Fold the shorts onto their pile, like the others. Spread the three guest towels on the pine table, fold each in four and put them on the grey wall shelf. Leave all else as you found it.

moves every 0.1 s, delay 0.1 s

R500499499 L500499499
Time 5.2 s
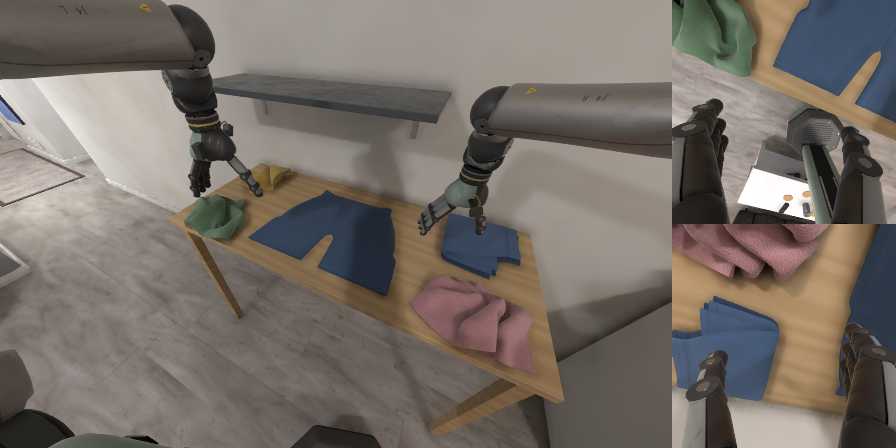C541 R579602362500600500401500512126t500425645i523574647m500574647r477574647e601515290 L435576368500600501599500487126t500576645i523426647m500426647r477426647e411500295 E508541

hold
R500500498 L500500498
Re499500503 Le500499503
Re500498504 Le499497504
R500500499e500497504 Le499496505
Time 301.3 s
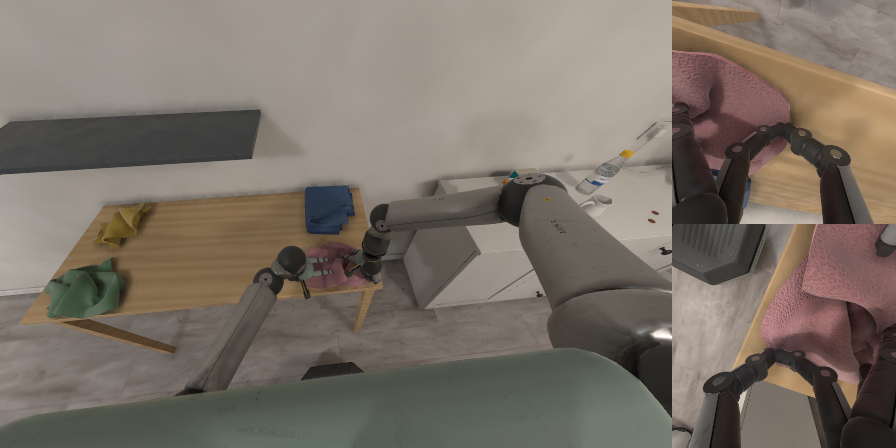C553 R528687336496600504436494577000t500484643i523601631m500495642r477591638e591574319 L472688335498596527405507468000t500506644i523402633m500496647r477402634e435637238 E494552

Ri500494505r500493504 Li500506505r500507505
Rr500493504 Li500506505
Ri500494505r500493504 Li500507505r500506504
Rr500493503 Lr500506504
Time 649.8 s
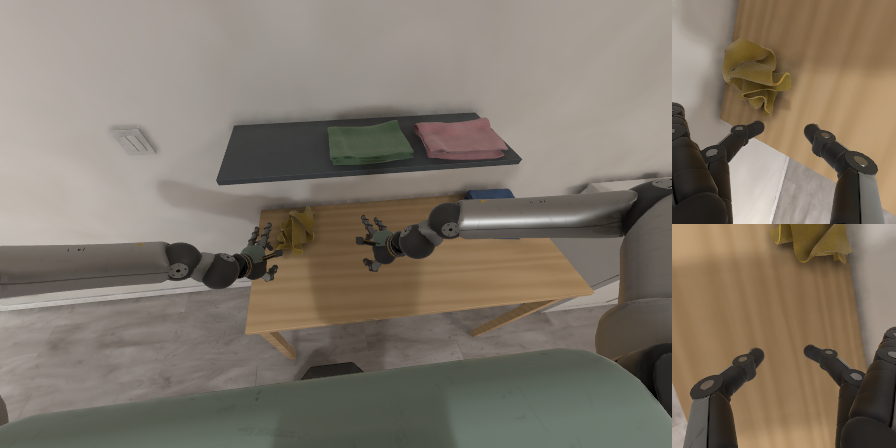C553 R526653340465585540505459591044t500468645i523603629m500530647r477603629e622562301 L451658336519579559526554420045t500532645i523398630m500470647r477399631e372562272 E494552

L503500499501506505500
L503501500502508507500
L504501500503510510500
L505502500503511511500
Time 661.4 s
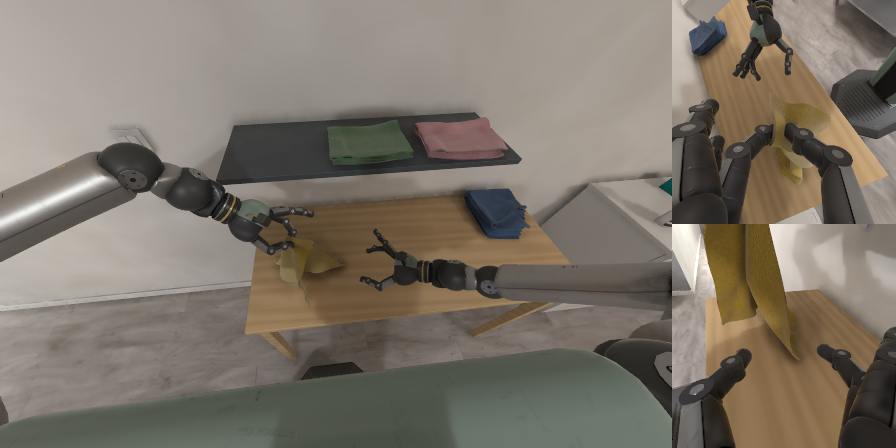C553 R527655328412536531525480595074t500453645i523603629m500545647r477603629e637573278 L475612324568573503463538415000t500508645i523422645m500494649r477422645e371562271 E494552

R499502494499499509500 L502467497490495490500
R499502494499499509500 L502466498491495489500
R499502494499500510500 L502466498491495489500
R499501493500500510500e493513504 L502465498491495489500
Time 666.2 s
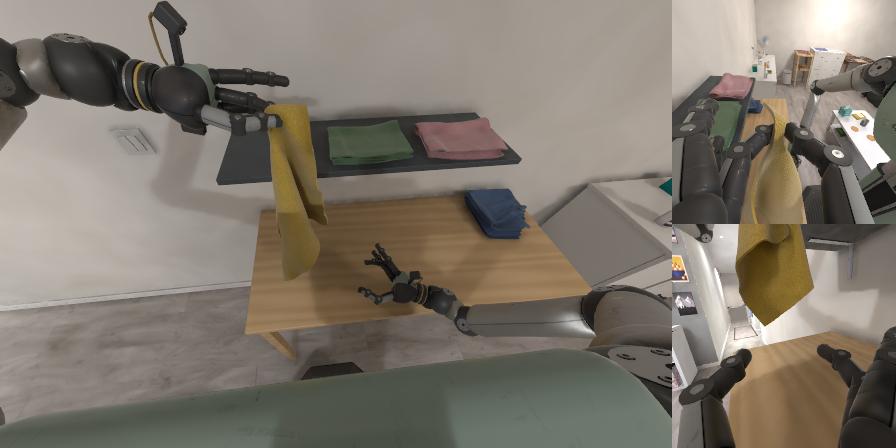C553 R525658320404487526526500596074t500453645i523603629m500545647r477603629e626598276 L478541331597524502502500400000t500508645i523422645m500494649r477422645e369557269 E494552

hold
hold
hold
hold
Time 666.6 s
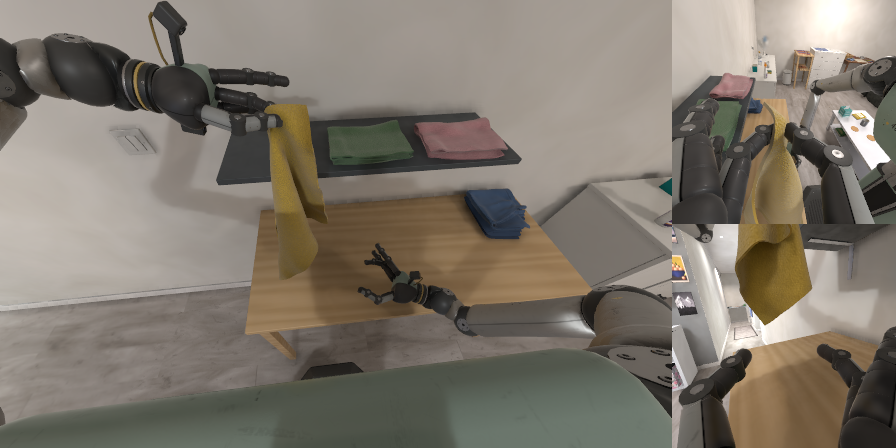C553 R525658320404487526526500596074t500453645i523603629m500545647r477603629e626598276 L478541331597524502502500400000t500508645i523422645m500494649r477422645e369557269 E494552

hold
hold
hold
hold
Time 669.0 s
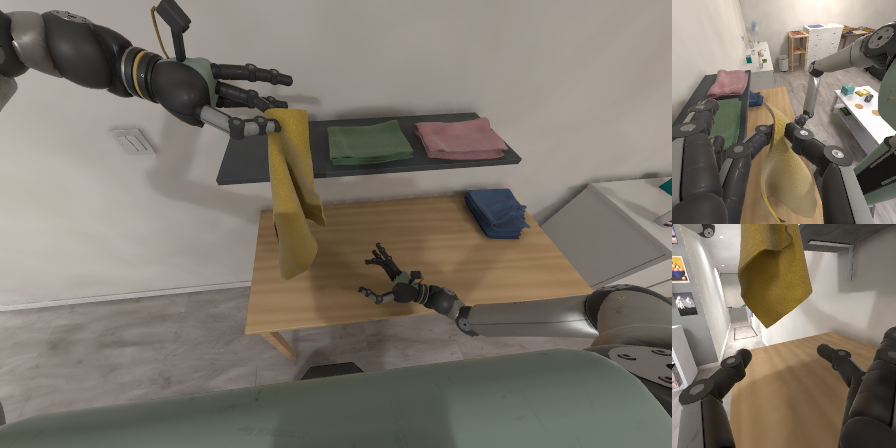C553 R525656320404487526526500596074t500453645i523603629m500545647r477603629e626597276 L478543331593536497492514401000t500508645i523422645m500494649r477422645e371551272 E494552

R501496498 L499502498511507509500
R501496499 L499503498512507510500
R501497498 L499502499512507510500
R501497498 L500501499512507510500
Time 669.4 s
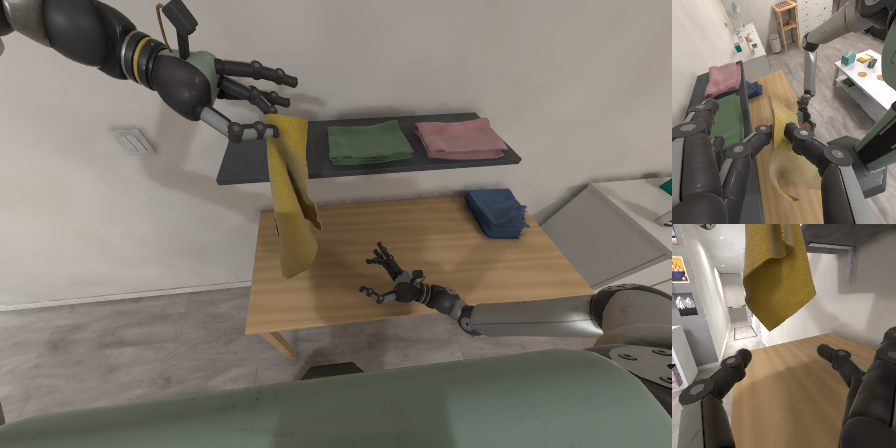C553 R526655320404487526526500596074t500453645i523603629m500545647r477603629e627596276 L477545331587550495478529407000t500508645i523422645m500494648r477422645e374543276 E494552

R501497498 L500502498511507509500
R501497499 L499502498511507509500
R500497498 L499502498512507509500
R500497498 L499501498513507509500e506481501
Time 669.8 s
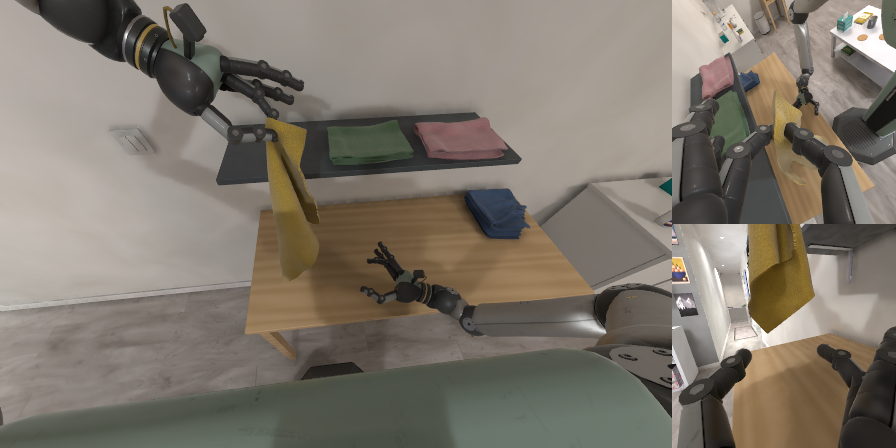C553 R526654320404487526526500596074t500453645i523603629m500545647r477603629e628595275 L477546331579561495466539414000t500508645i523422645m500494648r477422645e377535279 E494552

R501497498 L500501498513507508500e504479497
R501497499 L500501498512507508500e503478495
R500497499 L499502498512507508500
R500497498 L499502498513507508500
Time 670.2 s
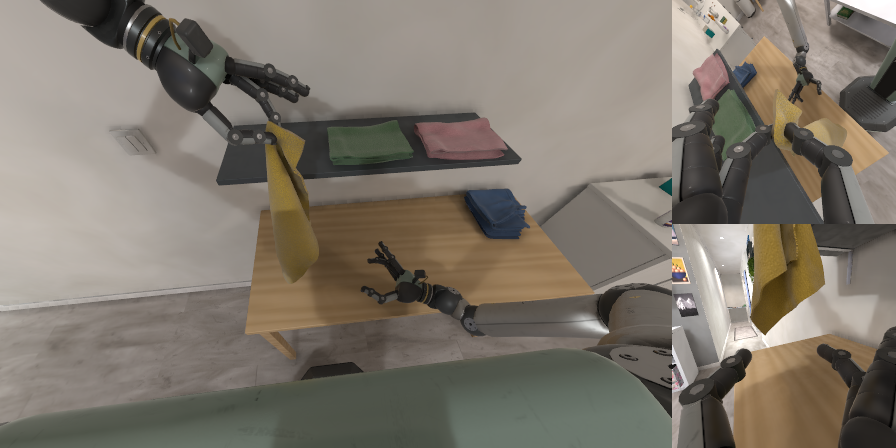C553 R527653319404487526526500596074t500453645i523603629m500545647r477603629e629594275 L477547331570572501450549429000t500508644i523422645m500494648r477422645e379526278 E494552

R500497498 L500502498513507508500e504484496
R500497499 L500502498512507508500e504480493
L499502497512507508500
R501498498 L499501497512507508500
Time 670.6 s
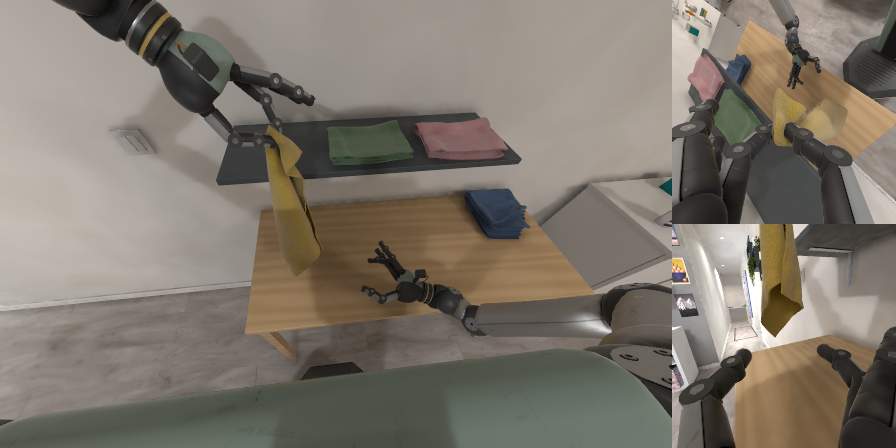C553 R527652319404487526526500596074t500453645i523603629m500545647r477603629e629593275 L476549331561579508436554445000t500508644i523422645m500494648r477422645e381519276 E494552

R501497498 L500501498513507508500
L500502499513507508500
R500497499 L499502498513507508500
L499501497512507508500
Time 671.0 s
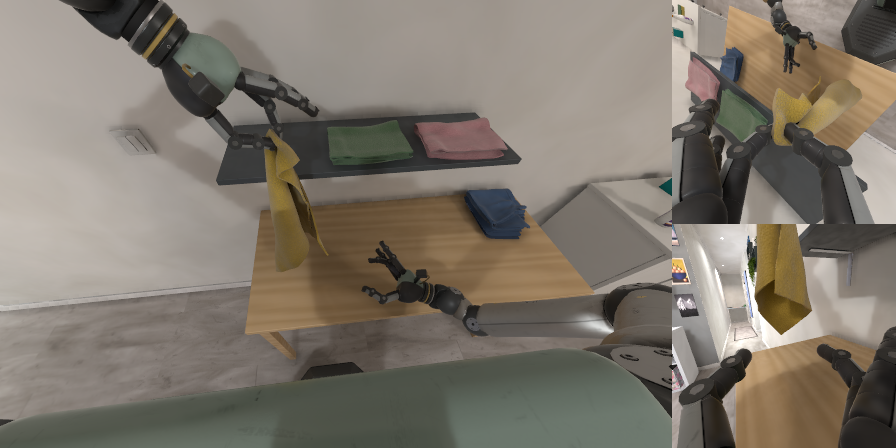C553 R527652319404487526526500596074t500453645i523603629m500545647r477603629e630593275 L476550331552584518425554463000t500508644i523422645m500494648r477422645e382514275 E494552

R500498498 L499500497512507508500
R500498498 L500500498513507508500
R501497498 L499500498513507508500
L499500498512507507500e501492495
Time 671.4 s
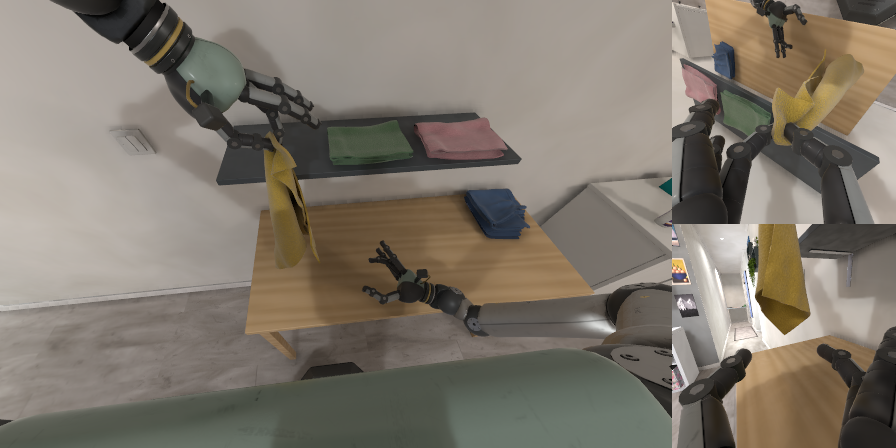C553 R528651319404487526526500596074t500453645i523603629m500545647r477603629e630592275 L476551331544585529415550482000t500508644i523422645m500494648r477422645e383511273 E494552

R500498498 L499500498511508507500
R500497498 L498499497511510505500
R500497498 L498500498510512504500
R500497498 L498500498509513503500
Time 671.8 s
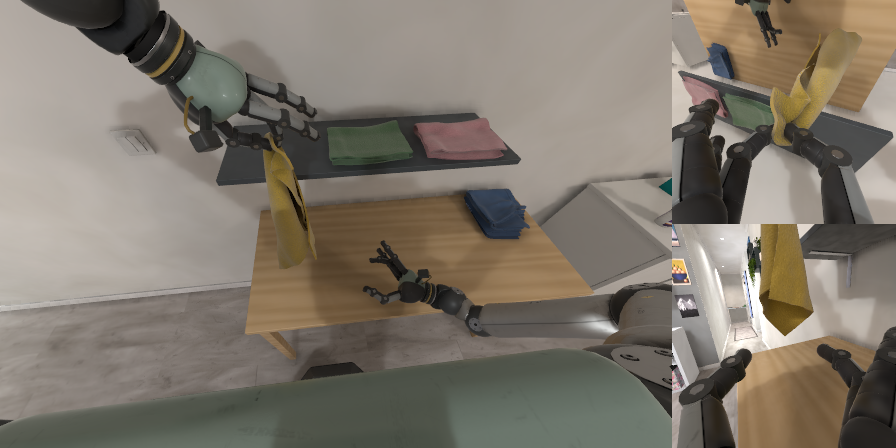C553 R528650318404487526526500596074t500453645i523603629m500545647r477603629e630592274 L476551331540584537410543502000t500508644i523422645m500494648r477422645e383509271 E494552

L498500498509514503500
R500498498 L498499498509514503500
R501497498 L498499498509513503500
R501497498 L498499498509513503500
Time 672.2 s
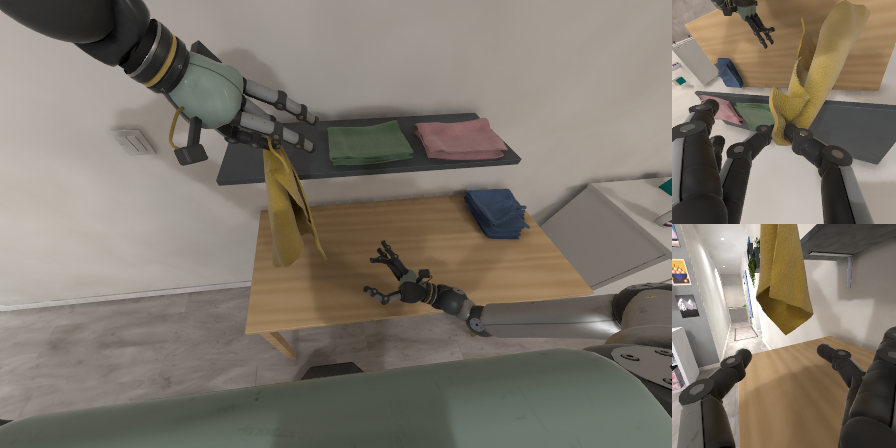C553 R528650318404487526526500596074t500453645i523603629m500545647r477603629e631591274 L475551331544580540411536526000t500507644i523422645m500494648r477422645e380512269 E494552

R501497498 L499499498509513503500
R501498498 L499500498509513503500
R501498498 L498500499509513504500
R500498498 L498499499510513504500
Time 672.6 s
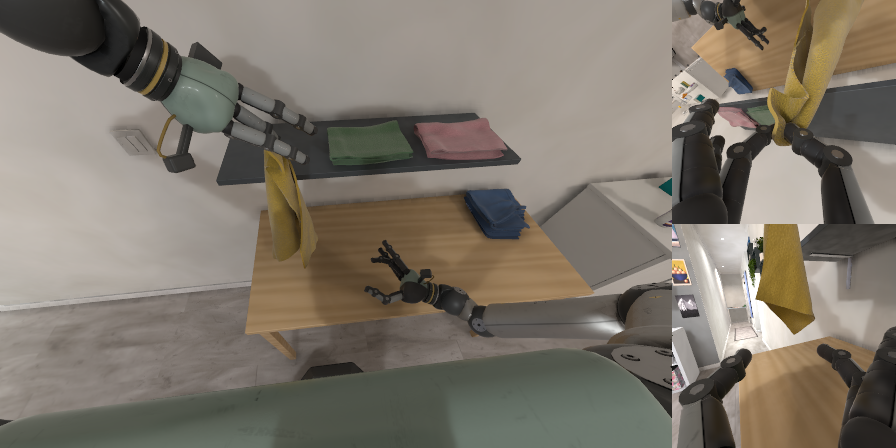C553 R529649317404487526526500596074t500453645i523603629m500545647r477603629e632590274 L475551331548577541416527548000t500507644i523422645m500495648r477422645e377515267 E494552

R500498498 L499499498509513503500
R500497498 L499499498508514502500
R501497498 L499499499508514501500
R501498498 L499500499507515499500
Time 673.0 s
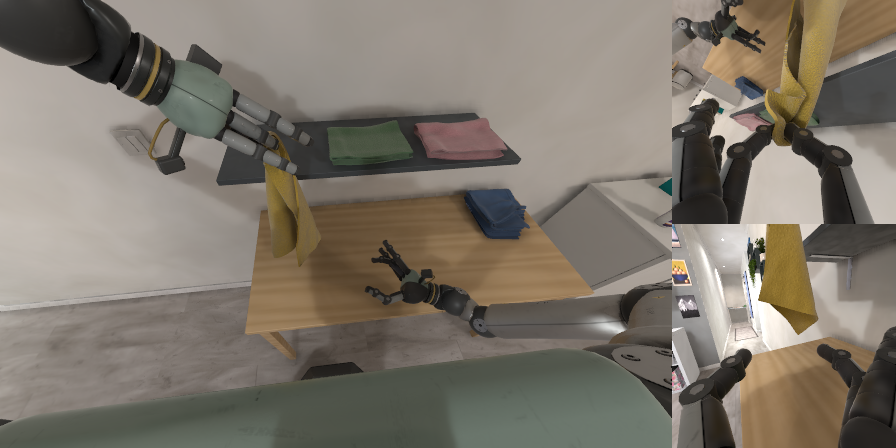C553 R529648317404487526526500596074t500453645i523603629m500545647r477603629e632589273 L475551331552575541425517564000t500507644i523422645m500495648r477422645e374518265 E494552

L499500499506516499500
R501499498 L499499499505515499500
R501498498 L499499499505515499500
R501498498 L499500499506515499500
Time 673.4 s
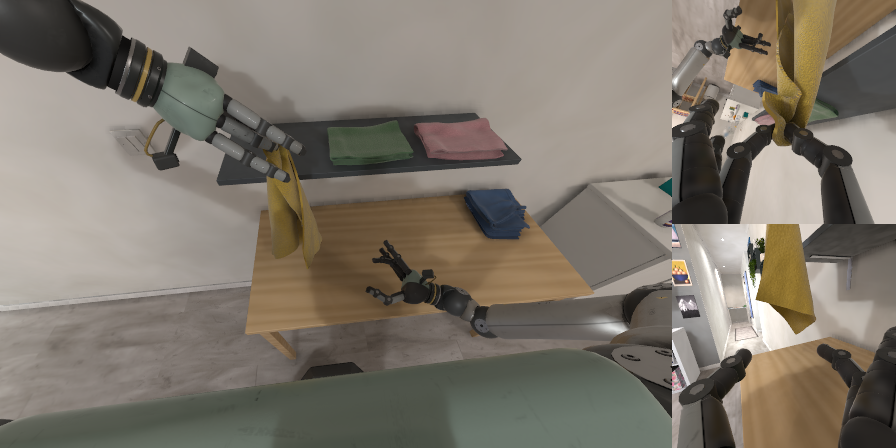C553 R530648317404487526526500596074t500453645i523603629m500545647r477603629e633589273 L475551331563570534444509583000t500507644i523422645m500495648r477422645e371523263 E494552

R501498499 L500500499506516498500
R501498499 L499499499506516498500
R501498498 L499499499505515499500
L500499499505513499500
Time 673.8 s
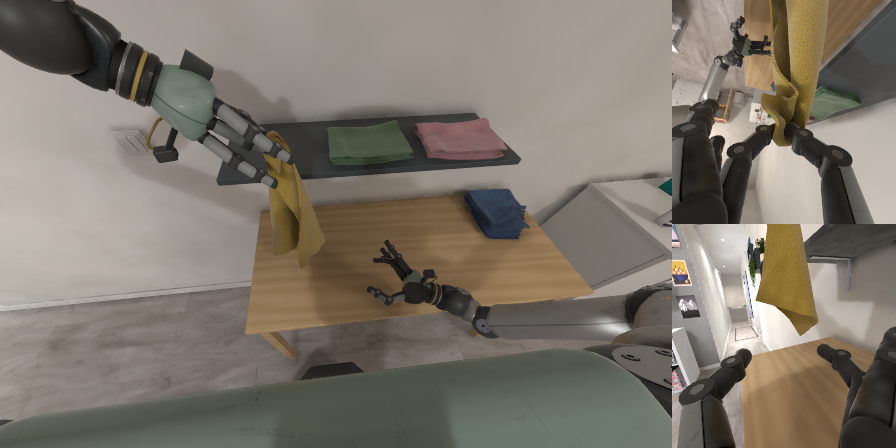C553 R530647317404487526526500596074t500453645i523603629m500545647r477603629e633588273 L474551331570566526463503593000t500507644i523422645m500495648r477422645e370527263 E494552

L500500499504512499500
R501499499 L499499499503509499500
L500499499502506500500
L500499499502503500500
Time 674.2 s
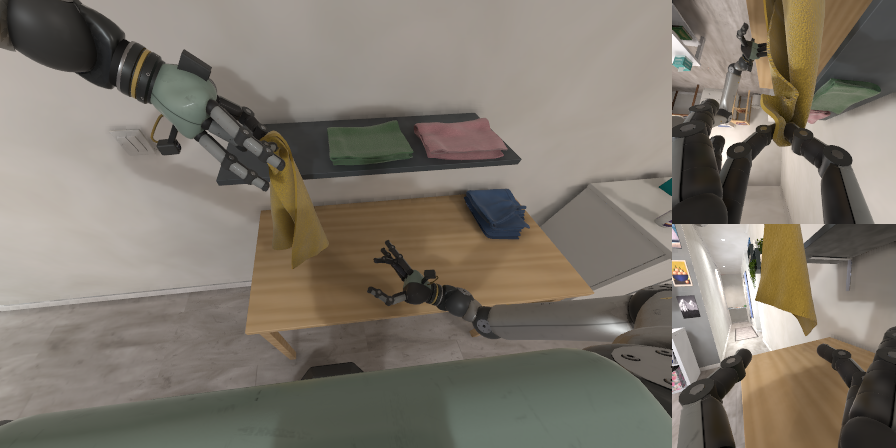C553 R531647316404487526526500596074t500453645i523603629m500545647r477603629e634588272 L474551331575564516481497598000t500507644i523422645m500495648r477422645e370528264 E494552

hold
L500500498500500500500
hold
hold
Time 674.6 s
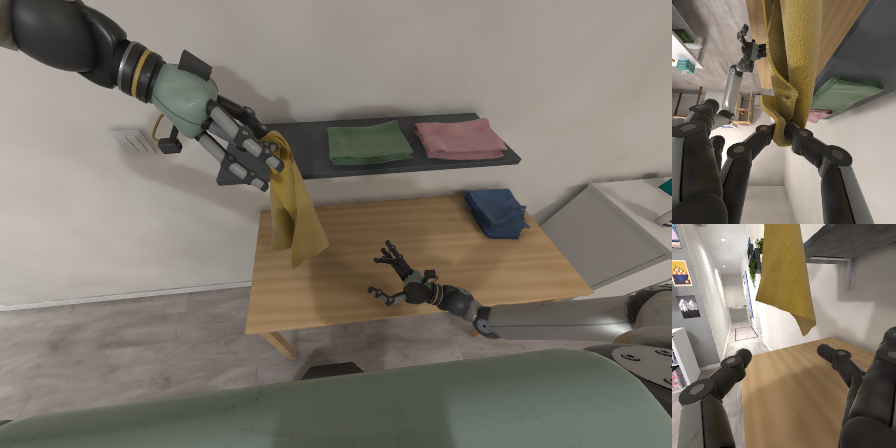C553 R531647316404487526526500596074t500453645i523603629m500545647r477603629e634588273 L475551331575564516483496598000t500507644i523422645m500495648r477422645e370528264 E494552

hold
R499499499
hold
hold
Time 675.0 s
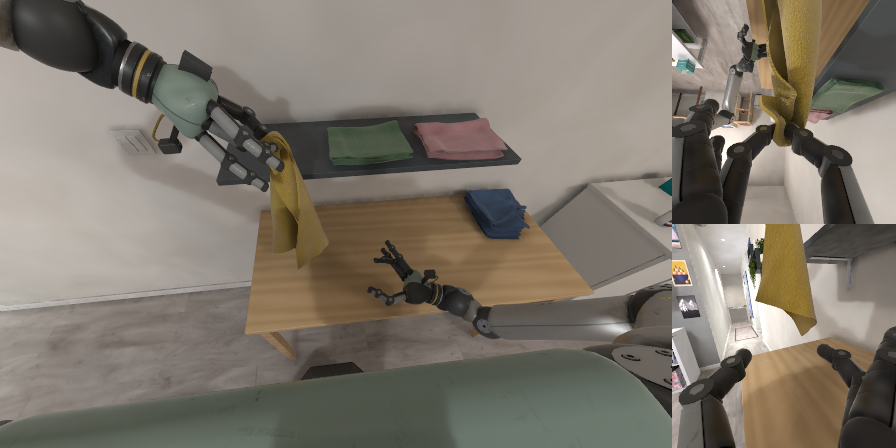C553 R531647316404487526526500596074t500453645i523603629m500545647r477603629e634588272 L475551331575564516483496598000t500507644i523422645m500495648r477422645e370528264 E494552

hold
hold
hold
hold
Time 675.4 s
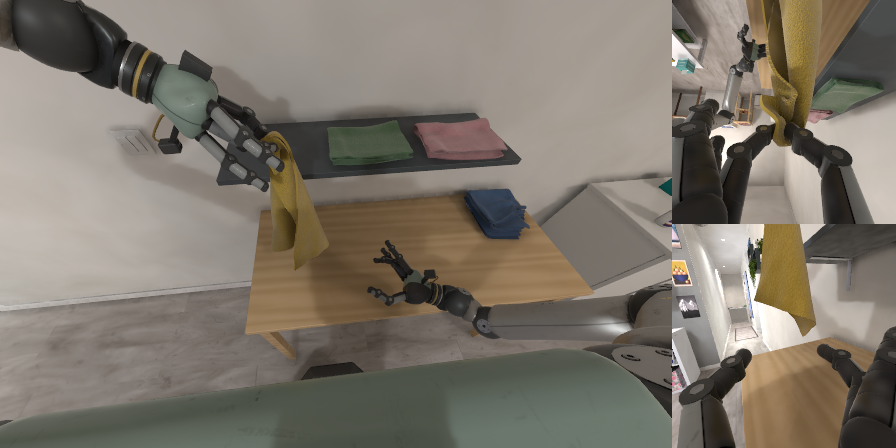C553 R531647316404487526526500596074t500453645i523603629m500545647r477603629e634588273 L475551331575564516483496598000t500507644i523422645m500495648r477422645e370528264 E494552

hold
hold
hold
hold
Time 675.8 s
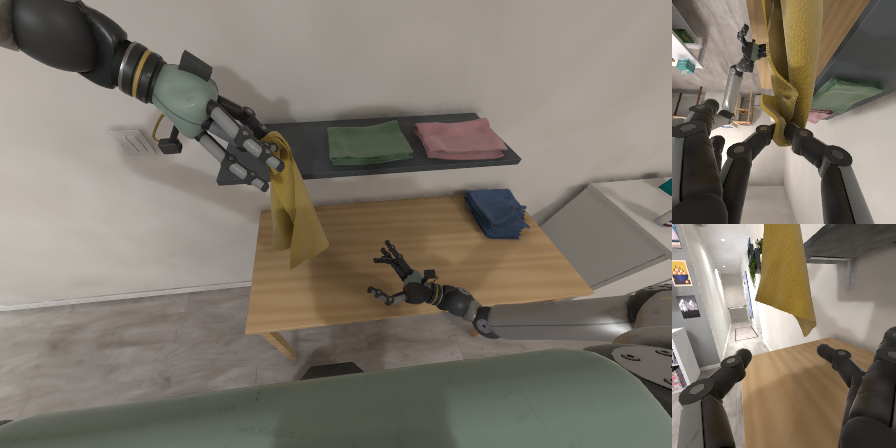C553 R531647316404487526526500596074t500453645i523603629m500545647r477603629e634588273 L475551331575564516483496598000t500507644i523422645m500495648r477422645e370528264 E494552

hold
hold
hold
hold
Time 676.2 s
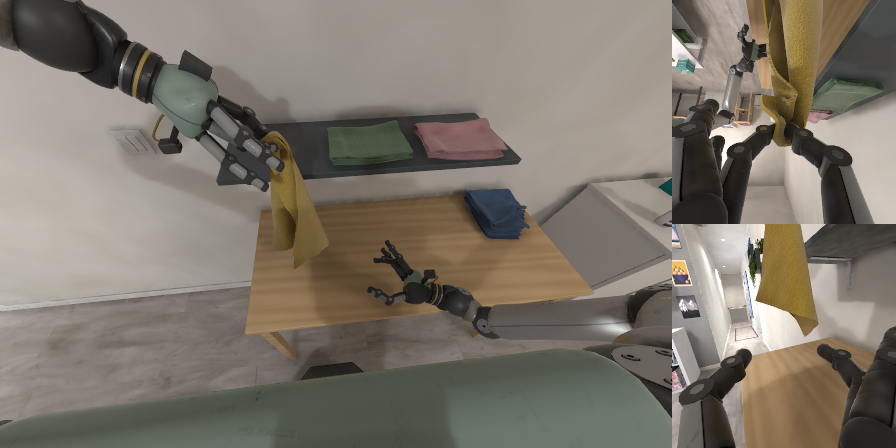C553 R531647316404487526526500596074t500453645i523603629m500545647r477603629e634588273 L475551331575564516483496598000t500507644i523422645m500495648r477422645e370528264 E494552

hold
hold
hold
hold
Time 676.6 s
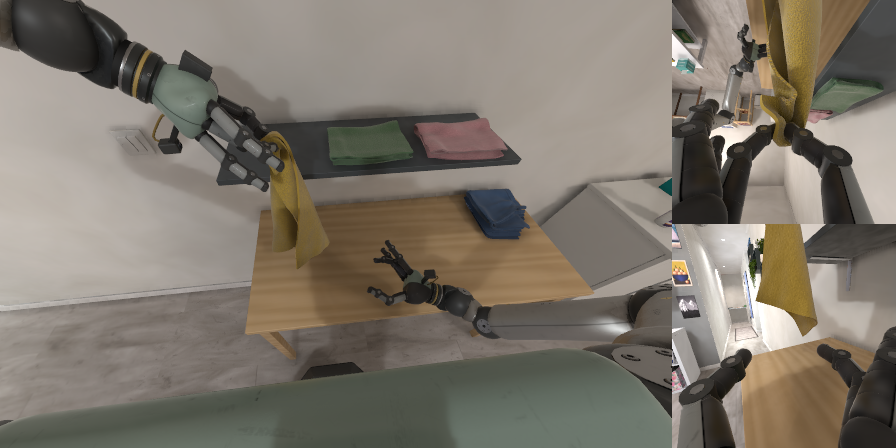C553 R531647316404487526526500596074t500453645i523603629m500545647r477603629e634588273 L475551331575564516483496598000t500507644i523422645m500495648r477422645e370528264 E494552

hold
hold
hold
hold
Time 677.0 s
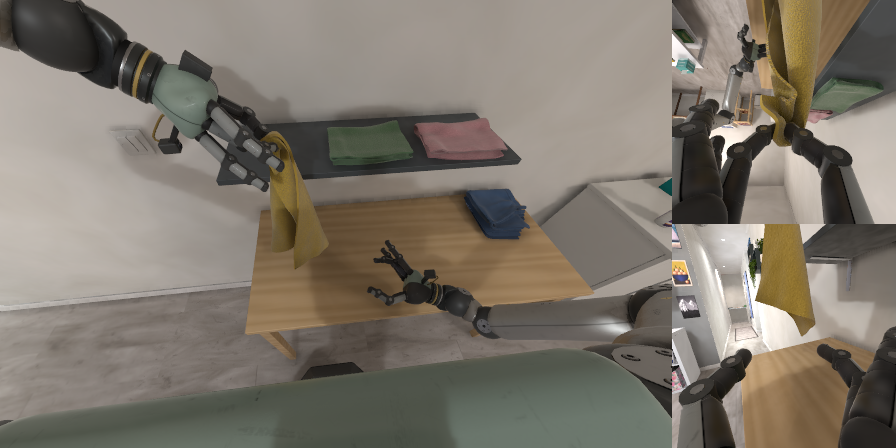C553 R531647316404487526526500596074t500453645i523603629m500545647r477603629e634588273 L475551331575564516483496598000t500507644i523422645m500495648r477422645e370528264 E494552

hold
hold
hold
hold
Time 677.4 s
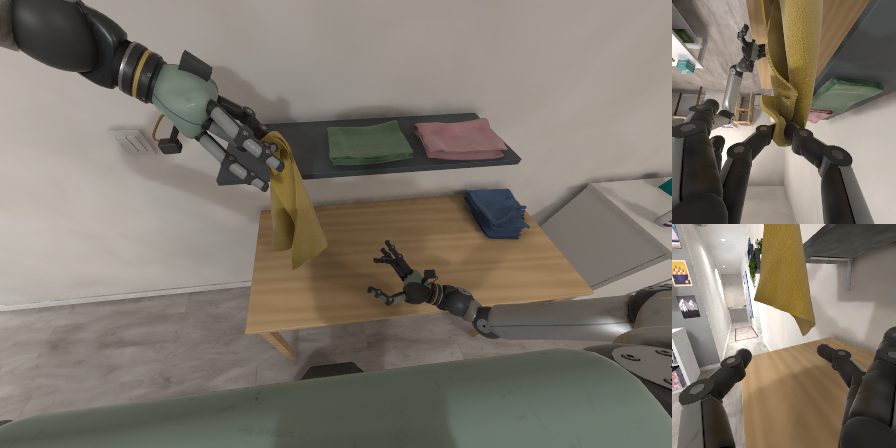C553 R531647316404487526526500596074t500453645i523603629m500545647r477603629e634588273 L475551331575564516483496598000t500507644i523422645m500495648r477422645e370528264 E494552

hold
hold
hold
hold
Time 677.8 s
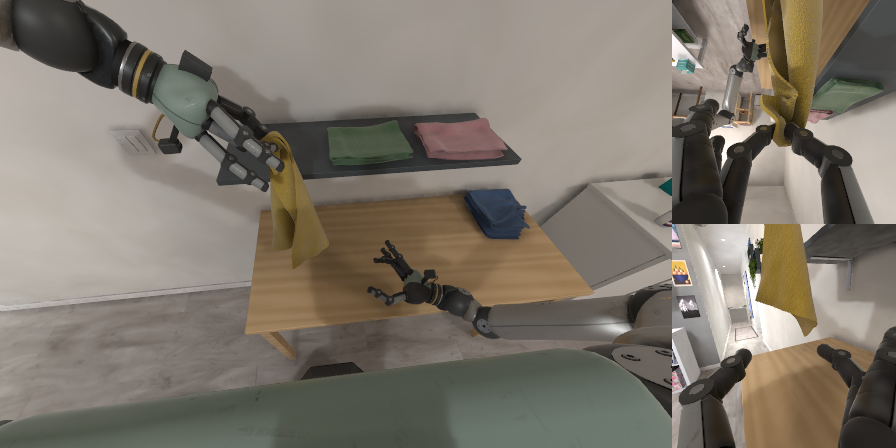C553 R531647316404487526526500596074t500453645i523603629m500545647r477603629e634588273 L475551331575564516483496598000t500507644i523422645m500495648r477422645e370528264 E494552

hold
hold
hold
hold
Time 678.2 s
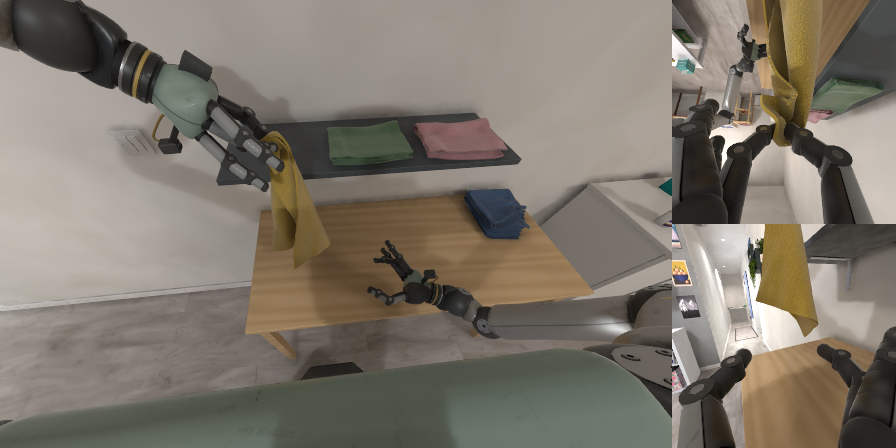C553 R531647316404487526526500596074t500453645i523603629m500545647r477603629e634588273 L475551331575564516483496598000t500507644i523422645m500495648r477422645e370528264 E494552

hold
hold
hold
hold
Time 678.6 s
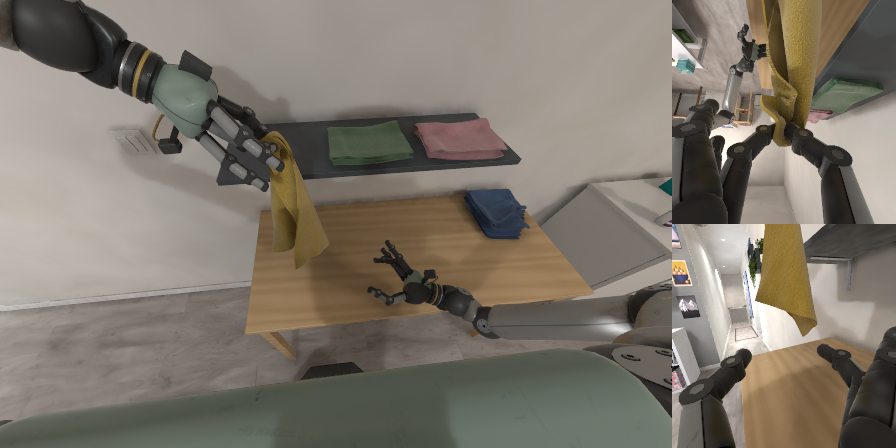C553 R531647316404487526526500596074t500453645i523603629m500545647r477603629e634588273 L475551331575564516483496598000t500507644i523422645m500495648r477422645e370528264 E494552

hold
hold
hold
hold
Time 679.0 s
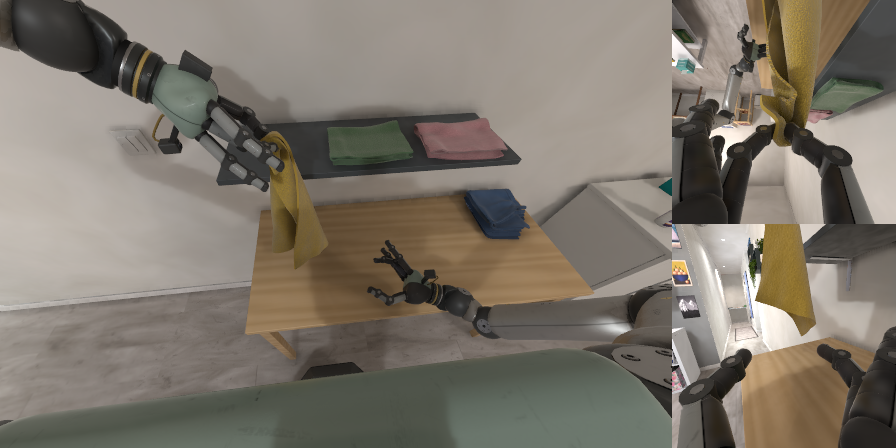C553 R531647316404487526526500596074t500453645i523603629m500545647r477603629e634588273 L475551331575564516483496598000t500507644i523422645m500495648r477422645e370528264 E494552

hold
hold
hold
hold
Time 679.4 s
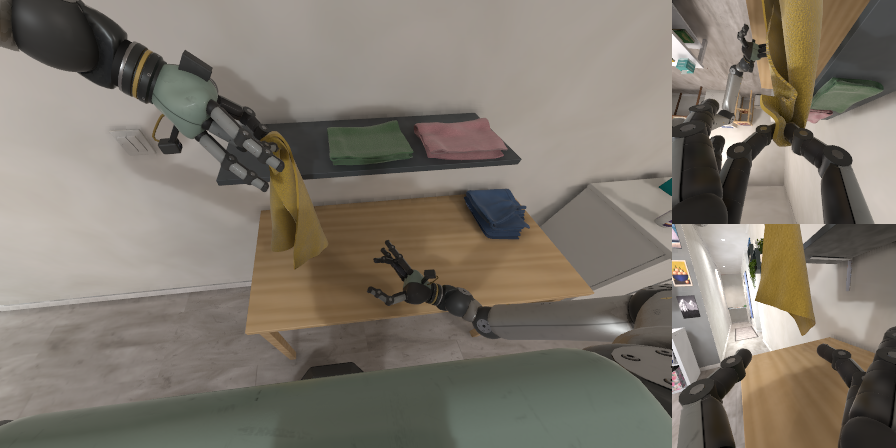C553 R531647316404487526526500596074t500453645i523603629m500545647r477603629e634588273 L475551331575564516483496598000t500507644i523422645m500495648r477422645e370528264 E494552

hold
hold
hold
hold
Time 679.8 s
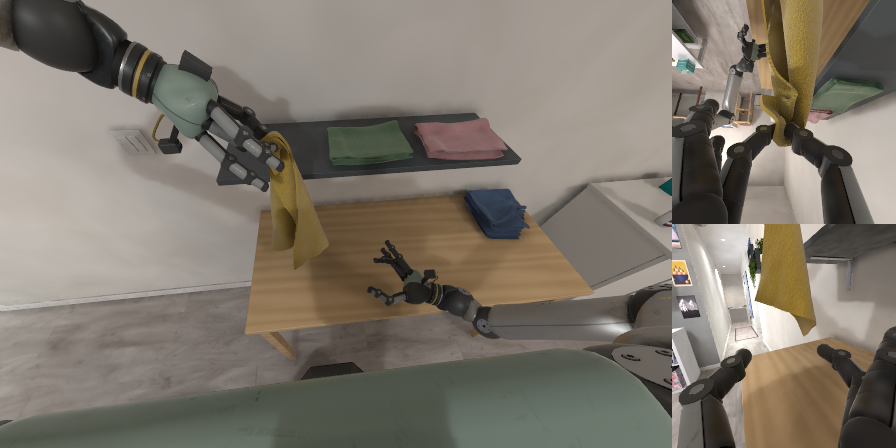C553 R531647316404487526526500596074t500453645i523603629m500545647r477603629e634588273 L475551331575564516483496598000t500507644i523422645m500495648r477422645e370528264 E494552

hold
hold
hold
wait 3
R497498497500501500500e499500503 L499499499500499500500
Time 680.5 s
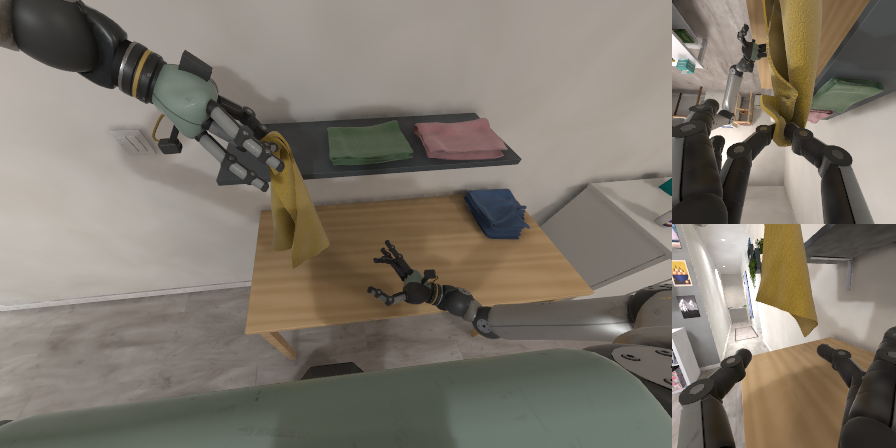C553 R531647316404487526526500596074t500453645i523603629m500545647r477603629e634588273 L475551331575564516483496598000t500507644i523422645m500495648r477422645e370528264 E494552

R495497496500503500500e500499502 L499499499499497500500
R492495495500506500500e500501499 L500499499499495500500
R491494493500508499500 L500499499498494500500
R489492492500510499500 L499498499497493500500
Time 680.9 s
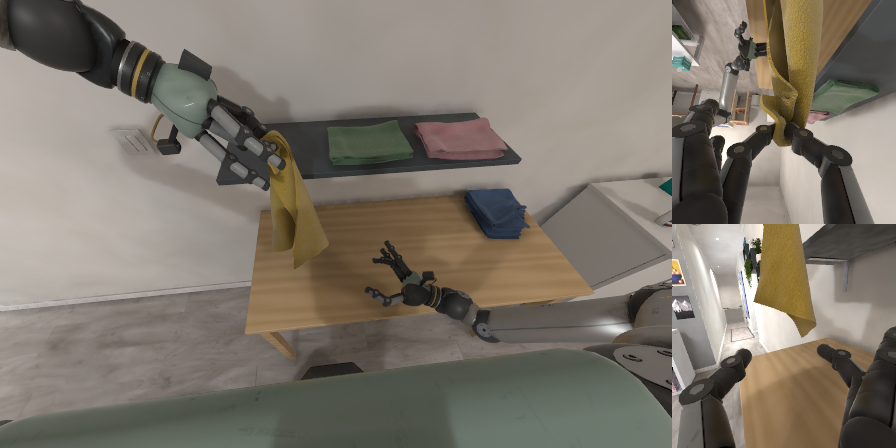C553 R529646315406487531531500595074t500453645i523603629m500545647r477603629e634588273 L475551331574564518478498598000t500507644i523422645m500495648r477422645e370528264 E494552

R487492491499511500500 L499498499497492500500e501496498
R486491491499511500500 L500499500497491500500
R486491491500511500500 L500500500497491500500
R486491492501511500500 L500500500497491501500
